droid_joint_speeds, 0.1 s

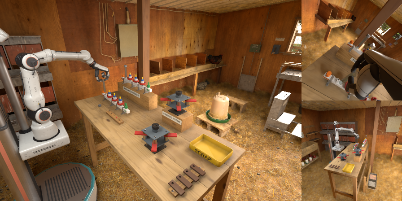R joints -21 -2 101 -31 52 14, 612 183 1069, 4 0 -100, 100 2 4, 4, tips 24 48 155, 25 83 157, 9 64 89, -14 61 80, -31 59 73. Torso joints 402. Base. Camera 76 -1236 1522, 56 72 -41, 79 -61 0

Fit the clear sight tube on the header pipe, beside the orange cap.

[-0.12, -0.19, 0.37, -0.26, -0.52, 0.59, 1.00, 0.000, 0.000, 0.000, 0.000, 0.000, 0.000, 0.000, 0.000, 0.000, 0.000, 0.000, 0.000, 0.000, 0.000, 0.000, 0.000, 0.000, 0.000, 0.00]
